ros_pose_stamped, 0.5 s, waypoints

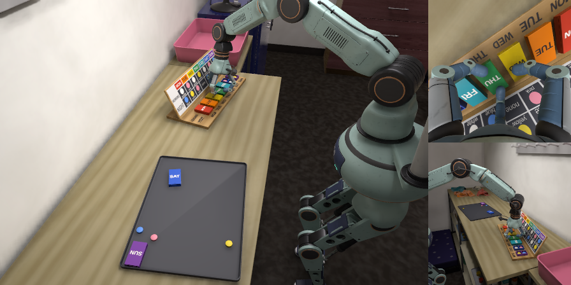R 550 -254 32, 5 20 -98, 95 30 11, 44, tips 0 -30 129, 27 16 132, -24 16 129. Base. Camera 305 907 741, 17 -75 -64, -98 -22 0
pose: {position: {x: 0.5502, y: -0.2539, z: 0.0324}, orientation: {x: -0.583, y: -0.806, z: -0.097, w: 0.040}}
gripper: {position: 0.0435}
thumb: {thumb_x: 0.0000, thumb_y: -0.0297, thumb_z: 0.1288}
index: {index_x: 0.0267, index_y: 0.0157, index_z: 0.1323}
middle: {middle_x: -0.0239, middle_y: 0.0159, middle_z: 0.1293}
base: {forward: 0.0000, left: 0.0000, turn_left: 0.000}

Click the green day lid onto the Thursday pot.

pose: {position: {x: 0.5510, y: -0.2537, z: 0.0037}, orientation: {x: -0.579, y: -0.808, z: -0.101, w: 0.045}}
gripper: {position: 0.0508}
thumb: {thumb_x: 0.0000, thumb_y: -0.0333, thumb_z: 0.1350}
index: {index_x: 0.0266, index_y: 0.0154, index_z: 0.1320}
middle: {middle_x: -0.0312, middle_y: 0.0160, middle_z: 0.1352}
base: {forward: 0.0001, left: -0.0001, turn_left: 0.000}
